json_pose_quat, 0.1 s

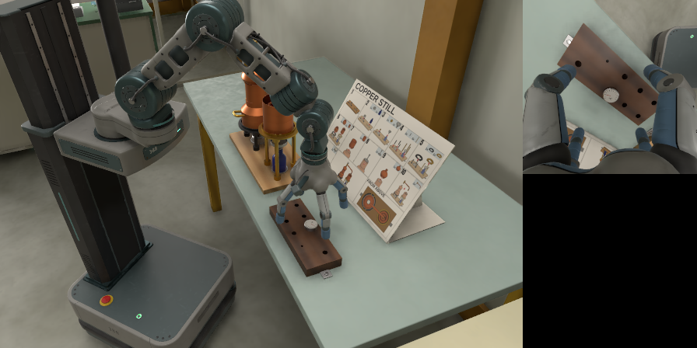R 633 22 806, 0 0 -100, -69 72 0, 151, tips 0 -84 158, 85 0 158, 0 86 158, -85 0 158. Base. Camera 922 -741 1534, -39 70 -60, 89 46 -4
{"arm": {"position": [0.633, 0.022, 0.806], "rotation": [0.002, -0.375, 0.927, -0.002], "gripper": 0.151, "thumb": [0.000, -0.084, 0.158], "index": [0.085, 0.000, 0.158], "middle": [0.000, 0.086, 0.158], "ring": [-0.085, 0.000, 0.158]}, "base": [0.000, 0.000, 0.000]}

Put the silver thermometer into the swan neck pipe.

{"arm": {"position": [0.633, 0.021, 0.806], "rotation": [0.001, -0.301, 0.954, -0.002], "gripper": 0.136, "thumb": [0.000, -0.074, 0.158], "index": [0.074, 0.000, 0.158], "middle": [0.000, 0.075, 0.158], "ring": [-0.075, 0.000, 0.158]}}
